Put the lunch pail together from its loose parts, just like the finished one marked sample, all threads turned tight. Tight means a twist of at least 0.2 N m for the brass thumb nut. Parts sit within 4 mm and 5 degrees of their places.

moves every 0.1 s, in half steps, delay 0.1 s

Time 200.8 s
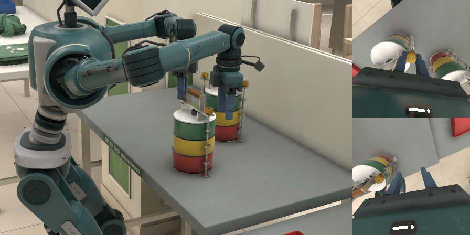C521 R536635603498600501525501403050e482586551 L507642664500600500525500597024e493599736

hold
hold
L500500500500502500511
hold
hold
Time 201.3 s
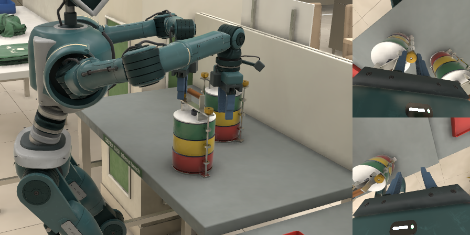C521 R536635603498600501525501403050e482586551 L507642664500600500525500597030e493599736

hold
hold
hold
R495498515500490500486 L500478500
R488494532500482500500 L501454503
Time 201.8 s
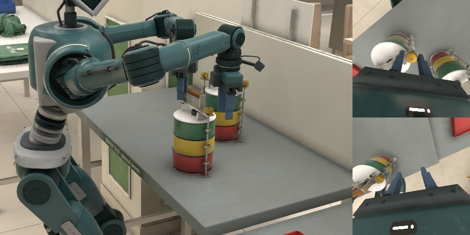C521 R535635603498600501525501403050e482586551 L507642664500600499526500597035e493599736

R482490547500474500500 L510438513e489456504
R480490552501470498500e511482520 L518440528500500500515e483446519
R480488557501468498500 L532460551e482466536
R480488557500468500500 L542488569e485496550
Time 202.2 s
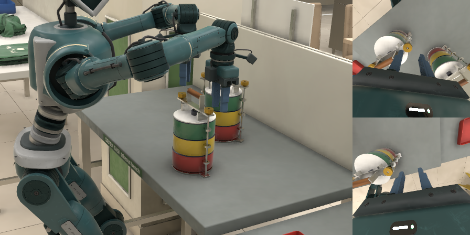C521 R532633613499600501544501410036e484584555 L510629667501600499526501597046e491591738

R480490557500468500500 L546522575e488518554
R481492553500468500500 L545546572
R483492545500474500500 L540560563
R487492536500480500500 L534566556
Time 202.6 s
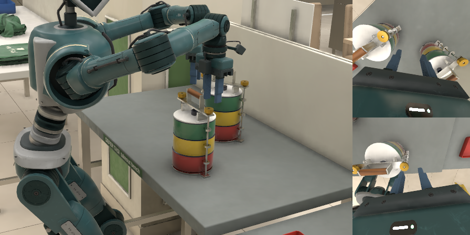C521 R527631625499600501563501423036e488581560 L519635683500600499526501597050e488593749

R493496521500488500500 L524562539
L513552521
L506530507
hold
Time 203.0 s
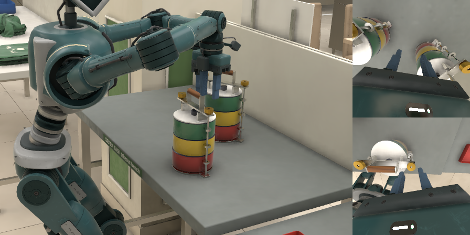C521 R526630629499600500569501428036e489580563 L524647690500600499526501597050e487601755

hold
hold
R500524500502500501500
R500550500
R501560498
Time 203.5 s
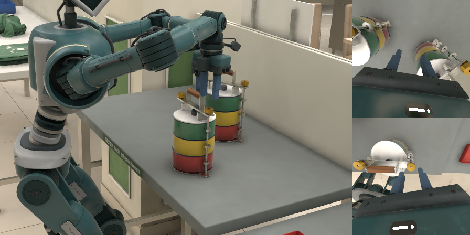C521 R526632629499600501569501427036e490581563 L524647690500600499526501597050e487601755

R502552501
R500530500
R500512500
R500500500
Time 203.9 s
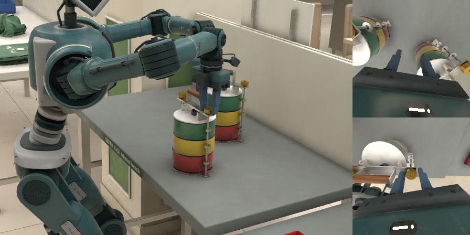C521 R526642628499600501569502427036e491585562 L524647690500600499526501597050e487601755

R500500500501500503464
hold
R500500500500500500500
hold
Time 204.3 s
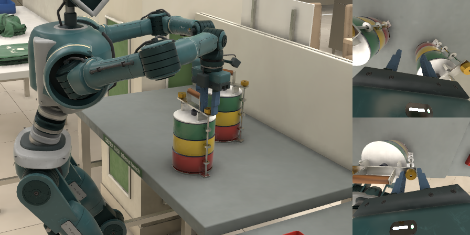C521 R526643628498600502569503427026e491585562 L524647690500600499526501597050e487601755

hold
hold
R501500498500530500500e497488503
R501500498500562500500
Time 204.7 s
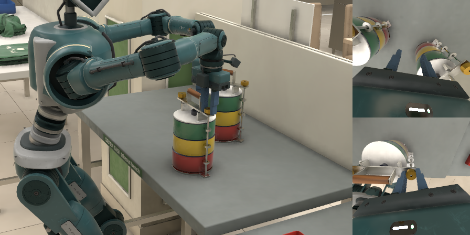C521 R526643629498600502567503426024e491585562 L524647690500600499526501597050e487601755

R503500499500578500500
R503500499498580499500
R503500499498580499500
R501500498500574500500
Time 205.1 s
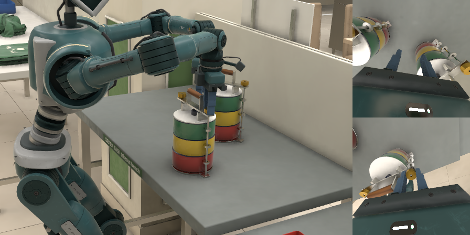C521 R526643629498600502520502402024e490583562 L524647690500600499526501597050e487601755

R501500498500548500500e497488503
L500500500
hold
hold
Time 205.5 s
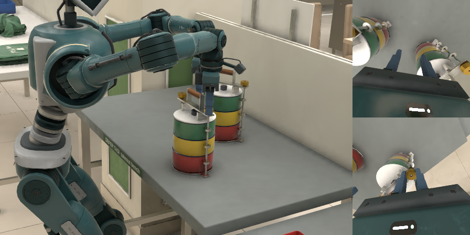C521 R526643629498600502493502400024e490581563 L524647690500600499526501597050e487601755

R503498499500504500511
hold
hold
hold
hold
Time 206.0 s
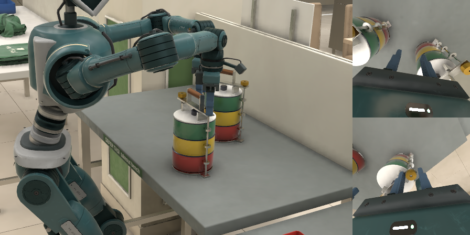C521 R526642628498600502492502400035e490581563 L524647690500600499526501597050e487601755

hold
R497476501
R501448498
R521432487
R542438473498500499515
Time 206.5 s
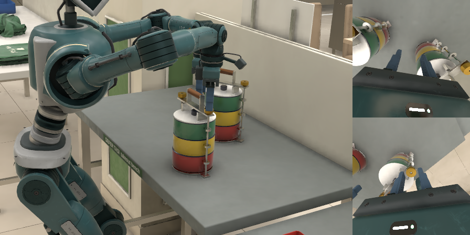C521 R526637628498600502491502400035e489579563 L524647690500600499526501597050e487601755

R567464457
R582494446
R586524443
R583544445
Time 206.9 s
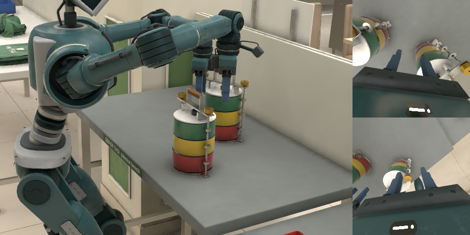C521 R539629620498600501492501400050e490579564 L524647690501600499526501597050e487601755

R580556447e524526515
R573562453500500500500
R553564469
R532558481
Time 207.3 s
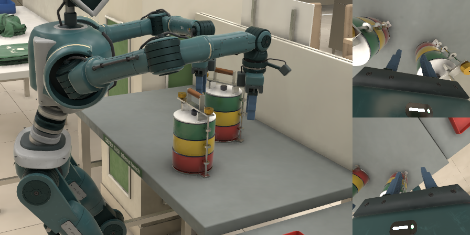C521 R556640609498600502491501400050e495585567 L524647690501600499526501597050e487601755

R515536491
hold
R500502500
hold
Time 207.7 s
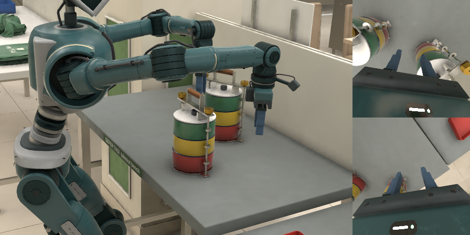C521 R560648607498600502491501400050e497589568 L524647690500600499526501597050e487601755

hold
hold
hold
hold
